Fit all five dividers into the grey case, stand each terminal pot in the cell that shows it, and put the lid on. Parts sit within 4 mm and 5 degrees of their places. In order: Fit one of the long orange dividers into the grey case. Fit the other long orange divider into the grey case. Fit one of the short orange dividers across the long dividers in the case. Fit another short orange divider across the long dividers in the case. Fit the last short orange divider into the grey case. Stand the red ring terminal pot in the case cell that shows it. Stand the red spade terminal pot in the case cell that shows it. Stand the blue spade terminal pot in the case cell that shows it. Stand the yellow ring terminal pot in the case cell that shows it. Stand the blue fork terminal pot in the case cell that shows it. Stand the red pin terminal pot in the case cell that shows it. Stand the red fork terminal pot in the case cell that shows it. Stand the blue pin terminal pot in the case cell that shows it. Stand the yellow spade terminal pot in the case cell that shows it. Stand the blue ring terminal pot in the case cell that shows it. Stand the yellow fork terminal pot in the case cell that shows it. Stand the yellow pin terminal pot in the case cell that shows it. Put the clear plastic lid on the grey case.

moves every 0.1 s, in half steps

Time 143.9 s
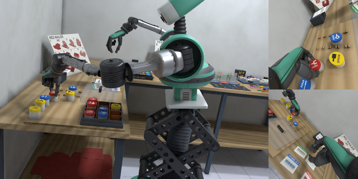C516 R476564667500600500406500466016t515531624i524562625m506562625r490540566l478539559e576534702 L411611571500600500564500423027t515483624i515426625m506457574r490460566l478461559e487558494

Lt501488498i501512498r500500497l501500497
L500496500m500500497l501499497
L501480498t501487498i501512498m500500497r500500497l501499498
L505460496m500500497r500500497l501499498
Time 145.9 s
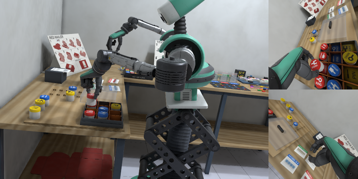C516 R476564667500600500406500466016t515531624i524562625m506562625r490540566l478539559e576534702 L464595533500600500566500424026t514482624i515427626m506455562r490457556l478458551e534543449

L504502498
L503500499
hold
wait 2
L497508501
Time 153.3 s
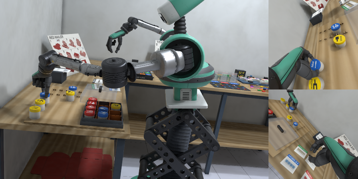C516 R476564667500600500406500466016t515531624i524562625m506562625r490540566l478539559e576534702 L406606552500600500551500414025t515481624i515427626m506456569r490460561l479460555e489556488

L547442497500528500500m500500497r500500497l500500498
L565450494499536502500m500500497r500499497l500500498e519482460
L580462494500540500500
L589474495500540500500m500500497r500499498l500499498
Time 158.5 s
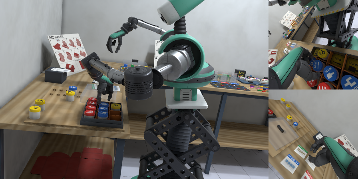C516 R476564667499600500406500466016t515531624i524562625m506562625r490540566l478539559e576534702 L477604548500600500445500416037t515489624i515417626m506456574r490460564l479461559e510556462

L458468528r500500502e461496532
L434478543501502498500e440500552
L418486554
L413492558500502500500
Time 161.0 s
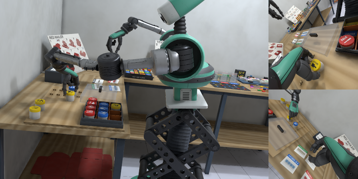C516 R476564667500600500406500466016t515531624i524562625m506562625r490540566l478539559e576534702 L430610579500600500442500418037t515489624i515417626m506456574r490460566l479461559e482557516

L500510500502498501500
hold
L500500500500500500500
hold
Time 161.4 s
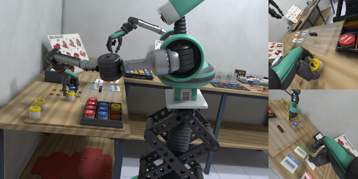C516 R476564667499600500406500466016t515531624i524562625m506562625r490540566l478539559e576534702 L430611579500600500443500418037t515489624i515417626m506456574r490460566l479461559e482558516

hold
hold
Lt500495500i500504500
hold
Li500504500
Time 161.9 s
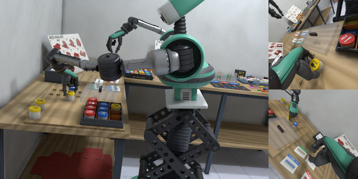C516 R476564667499600500406500466016t515531624i524562625m506562625r490540566l478539559e576534702 L430611579500600500443500418032t515485625i515421626m506456574r490460566l479461559e482558516

Lt500496500i500506500
Lt500496500i500506500
Lt500496500i500507500
Lt500496500i500504500
Li501505499
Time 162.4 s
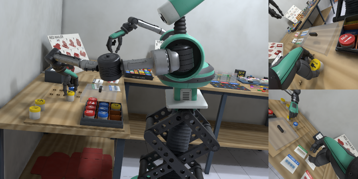C516 R476564667499600500406500466016t515531624i524562625m506562625r490540566l478539559e576534702 L430611579500600500443500418026t515482625i515426626m506456574r490460566l479461559e482558516

Lt500492499i501509498m500500498r500499498l500500498
Lt501488498i502513497m500500497r500500497
L501490498m500500497r500500497l501500497
L501470498t501487498i501513498m500500497r500500497
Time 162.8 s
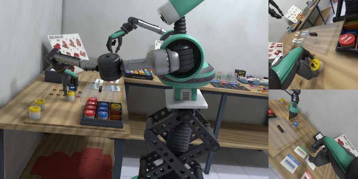C516 R476564667500600500406500466016t515531624i524562625m506562625r490540566l478539559e576534702 L430610579500600500443500418025t515482625i516428625m506456571r490460563l479461557e482557516

L511450490m500500497r500500497l501499497
L530434472m500500497r500500497e503480433
L550434451e513484402
L567446436500500500500m500500497r500499497l500500498e525492390
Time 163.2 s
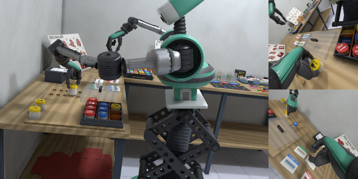C516 R476564667500600500406500466016t515531624i524562625m506562625r490540566l478539559e576534702 L435599574500600500443500418025t515482625i515428626m506456568r490460560l479460554e483554504

L576460430e537498391
L580470428
L581480426m500500497r500499498l500499499
L582484424
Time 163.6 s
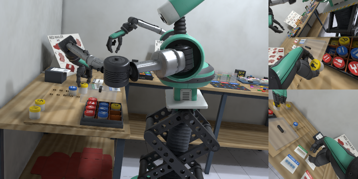C516 R476564667500600500406500466016t515531624i524562625m506562625r490540566l478539559e576534702 L451592559499600501443500418025t515482625i515428626m506456565r490459558l479460552e492554482

L583488423498500499500
L582492424m500499499r499499499l500499499e572486418
L584496425e579480422
L582500424
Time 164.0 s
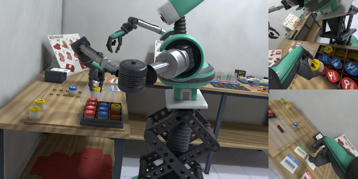C516 R476564667499600500406500466016t515531624i524562625m506562625r490540566l478539559e576534702 L468590543499600500443500418025t515482625i515428626m506456563r490458556l478458551e507551464

L582504424
L582506424498502499500
L580512428
L573518435
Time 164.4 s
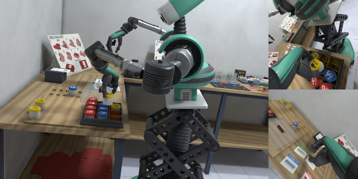C516 R476564667500600500406500466016t515531624i524562625m506562625r490540566l478539559e576534702 L485591528499600500443500418025t515482625i515428626m506455563r490458556l478458551e527546451

L556520450
L534520469
L515516484
L505510492
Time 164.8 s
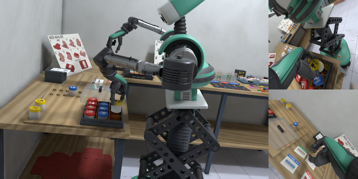C516 R476564667499600500406500466016t515531624i524562625m506562625r490540566l478539559e576534702 L494595520500600501442500418025t515482625i515428626m506455563r490458556l478458551e539541448

hold
L503502499
hold
hold
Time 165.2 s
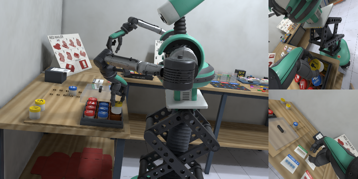C516 R476564667499600500406500466016t515531624i524562625m506562625r490540566l478539559e576534702 L494596520500600500442500418025t515482625i515428626m506455563r490458556l478458551e539541448

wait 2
L500508500
L501520503
L501534503
L501542503
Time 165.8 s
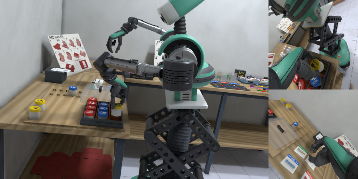C516 R476564667499600500406500466016t515531624i524562625m506562625r490540566l478539559e576534702 L494600520500600500442500418025t515482625i515428626m506455563r490458556l478458551e539542448

L500544500
L500538500
L500530500
L500520500
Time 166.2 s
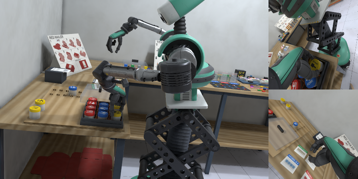C516 R476564667499600500406500466016t515531624i524562625m506562625r490540566l478539559e576534702 L494608520500600500442500418025t515482625i515428626m506455563r490458556l478458551e537544448

L500510500
hold
L500500500
hold
Lt500490498i501509498
Lt500497500i500503500
Lt500501500i500499500
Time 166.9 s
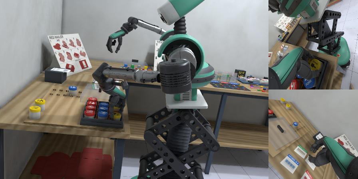C516 R476564667499600500406500466016t515531624i524562625m506562625r490540566l478539559e576534702 L494610520500600500442500418026t515482625i514427626m506455563r490458556l478458551e537544448

Lt500501500i500499500
Lt500502500i500498500
Lt500502500i500498500
Lt500505500i500493500m500500502r500501501l500501501
Lt500506500i500492500m500501506r501503503l500500503
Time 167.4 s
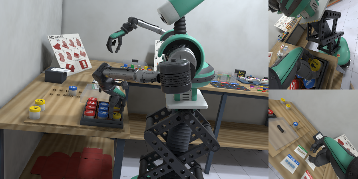C516 R476564667499600500406500466016t515531624i524562625m506562625r490540566l478539559e576534702 L494610520500600500442500418034t515487625i514422626m506455564r490458557l478459552e537544448

Lt500503500r500501506l500501503
Li501498500m500500506r500501505l501503504
L500496500m500500506l501502505
L500482500r500500502l500500503
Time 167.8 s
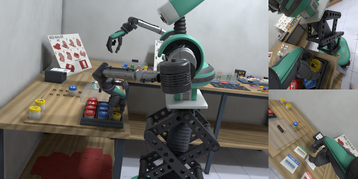C516 R476564667500600500406500466016t515531624i524562625m506562625r490540566l478539559e576534702 L494609520500600500442500418037t515489625i515418626m506456572r490460562l479461557e537544448

L500466500m500500503r500500502l500499503
L496460507500498500500r500500502l500500502
L486462517r500500502
L467472541500494500500r500500502
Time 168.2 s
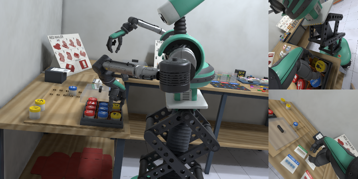C516 R476564667499600500406500466016t515531624i524562625m506562625r490540566l478539559e576534702 L492602523500600500443500418037t515489625i515418626m506456574r490460565l478461559e537543448

L448482562500490500500l501500500
L436488578500488500500e414536535
L433490583500488500500e410532544
L432492584502488501500e413528551
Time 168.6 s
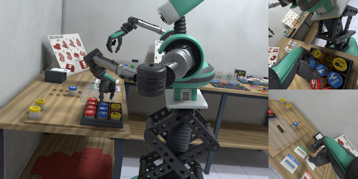C516 R476564667499600500406500466016t515531624i524562625m506562625r490540566l478539559e576534702 L479599539500600500450500413037t515489625i515418626m506456574r490460566l479461559e520550455

L432496584502488501500e416526558
L432496584502488501500
L432496584502488501500
L432498584502488501500
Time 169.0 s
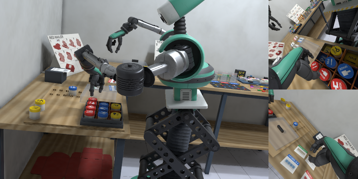C516 R476564667500600500406500466016t515531624i524562625m506562625r490540566l478539559e576534702 L465599557500600500458500409037t515489625i515418626m506456574r490460566l479461559e503555468

L432500584502488501500
L430502583500488500500
L430502583500488500500
L430502583502488501500e453496584
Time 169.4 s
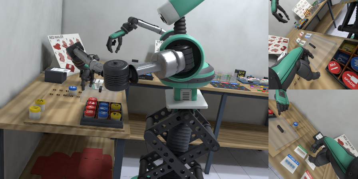C516 R476564667499600501406500466016t515531624i524562625m506562625r490540566l478539559e576534702 L450599574501600500465500406037t515489625i515418626m506456574r490460566l479461559e491558485

L430504583501488503500e458492587
L430506583501488503500e464492593
L433508583502488501500e471494600
L437510576502488501500
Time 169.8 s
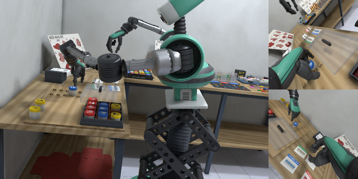C516 R476564667499600500406500466016t515531624i524562625m506562625r490540566l478539559e576534702 L436600592501600500473500404037t515489625i515418626m506456574r490460566l479461559e483556505

L443512566501490503500
L461514546501492503500
L476512527
L485510512
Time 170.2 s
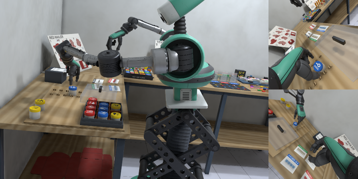C516 R476564667500600500406500466016t515531624i524562625m506562625r490540566l478539559e576534702 L429602601501600500478500403037t515489625i515418626m506456574r490460566l479461559e481555521

L492506505
L496502502499498502500
hold
hold
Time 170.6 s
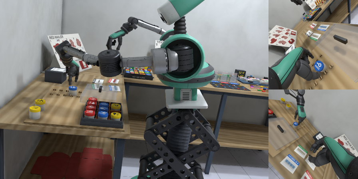C516 R476564667499600500406500466016t515531624i524562625m506562625r490540566l478539559e576534702 L428603602500600500478499402037t515489625i515418626m506456574r490460566l479461559e481555523

L501500498
hold
hold
hold
L500508500
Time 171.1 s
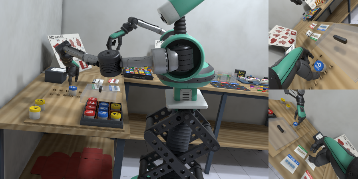C516 R476564667499600500406500466016t515531624i524562625m506562625r490540566l478539559e576534702 L428603601500600500479499402037t515489625i515418626m506456574r490460566l479461559e481555522

L500518500
L500528500
L500532500
L500530500
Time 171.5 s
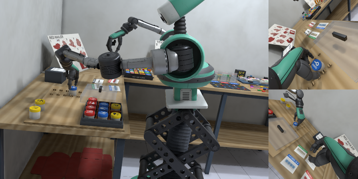C516 R476564667500600500406500466016t515531624i524562625m506562625r490540566l478539559e576534702 L428609601500600500479499402037t515489625i515418626m506456574r490460566l479461559e482557523

L502520501
L502510501
hold
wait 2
Lt500496500i500504500
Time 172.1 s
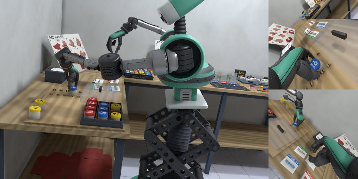C516 R476564667499600500406500466016t515531624i524562625m506562625r490540566l478539559e576534702 L428611601500600500478499402037t515489625i515418626m506456574r490460566l479461559e482559524

hold
L501500498i500504500
Lt500496500i500505500
L500500500501500498500t500496500i500506500
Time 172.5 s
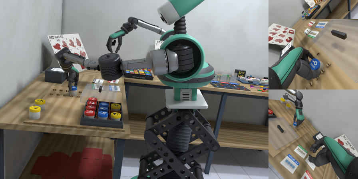C516 R476564667500600500406500466016t515531624i524562625m506562625r490540566l478539559e576534702 L428611601500600500478500402029t515484625i515424626m506456574r490460566l479461559e482559524

Lt500496500i500507500
Lt500495500i500501500
Lt500498499i500504499
Lt500494499i500508498m500500499r500500499l500500499
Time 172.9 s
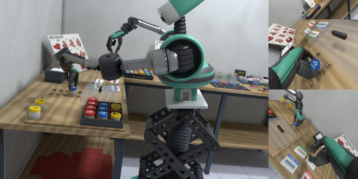C516 R476564667500600500406500466016t515531624i524562625m506562625r490540566l478539559e576534702 L428611602500600500478500402026t515482625i515426626m506456574r490460566l479461559e482559524

Lt500490498i501514497m500500497r500500497l500500497
L501490498t500488498
L501472498499500502500t501488498m500500497r500500497
L511452490499504502500m500500497r500500497l501499498
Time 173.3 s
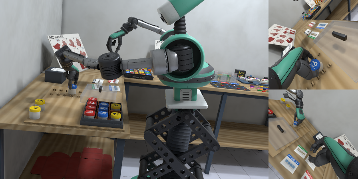C516 R476564667500600500406500466016t515531624i524562625m506562625r490540566l478539559e576534702 L428607601500600500478500402025t515482624i515427625m506456570r490460562l479461557e482558523

L530436476500510500500m500500497l501499498e495476449
L550438456500514500500m500500497r500500497l501499498
L568450442500516500500m500500497l500500498
L577464435500516500500t500488498m500500497r500499497l500500498
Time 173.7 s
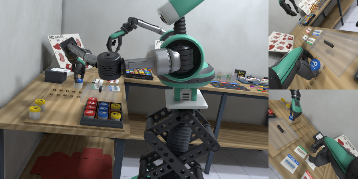C516 R476564667500600500406500466016t515531624i524562625m506562625r490540566l478539559e576534702 L439596592499600500469500405025t515482624i515427625m506456566r490460559l479460554e482555509

L582476431500516500500
L584484433499518497500m500500497r500499498l500499498e530502412
L584490433499518497500e534498417
L585494431499518497500
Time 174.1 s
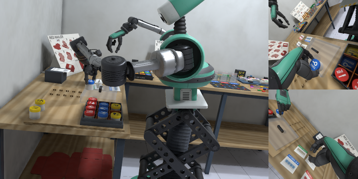C516 R476564667499600500406500466016t515531624i524562625m506562625r490540566l478539559e576534702 L457593578499600500457500409025t515482624i515427625m506456563r490459557l478459552e488555490

L586500429499516497500m500499499r500499499l500499499
L583504434498516499500
L574508440500514500500
L558510454501512498500r499498499
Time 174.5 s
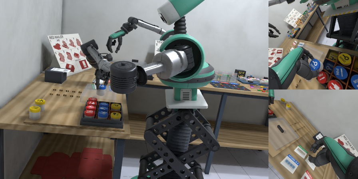C516 R476564667500600500406500466016t515531624i524562625m506562625r490540566l478539559e576534702 L473594565499600500448500414026t515482624i515427625m506455562r490458556l478458551e497556475

L537514472499508497500
L519512486
L507508493498502499500
L505502496
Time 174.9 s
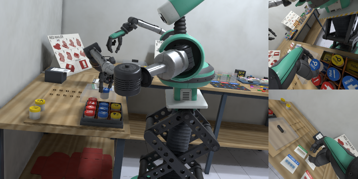C516 R476564667500600500406500466016t515531624i524562625m506562625r490540566l478539559e576534702 L476596562500600500446500416026t515482624i515427625m506455562r490457556l478458551e501557471

hold
L500500500
hold
hold
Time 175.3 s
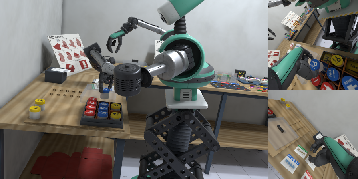C516 R476564667499600500406500466016t515531624i524562625m506562625r490540566l478539559e576534702 L477596561500600500446500416026t515482624i515427625m506455562r490457556l478458551e501557471

hold
L502508501500502500500
L503520502e501500498
L502534501
L500544500
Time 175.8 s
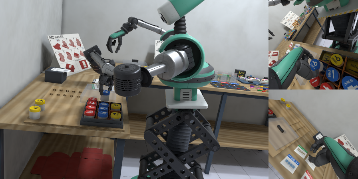C516 R476564667499600500406500466016t515531624i524562625m506562625r490540566l478539559e576534702 L477600562500600500445500417026t515482624i515427625m506455562r490457556l478458551e501557471

L500546500
L500540500
L500530500
L500522500
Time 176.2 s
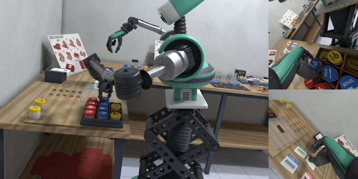C516 R476564667500600500406500466016t515531624i524562625m506562625r490540566l478539559e576534702 L477609562500600500445500417026t515482624i515427625m506455562r490457556l478458551e502560471

hold
hold
L501500498
hold
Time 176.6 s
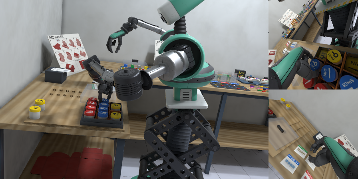C516 R476564667499600500406500466016t515531624i524562625m506562625r490540566l478539559e576534702 L477610562500600500445500417026t515482624i515427625m506455562r490457556l478458551e502561471

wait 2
Lt500494499i501506499
Lt501500500i500501500
Lt500501500i500499500
Lt500502500i500498500
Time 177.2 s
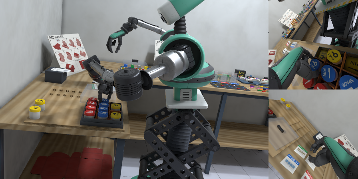C516 R476564667499600500406500466016t515531624i524562625m506562625r490540566l478539559e576534702 L477610562500600500445500417028t515483624i515425625m506455562r490457556l478458551e502561471

Lt500502500i500498500
Lt500503500i500498500
Lt500506500i500493500m500501504r500502504l501502502
Lt500504500m500501506r500501504l500501503
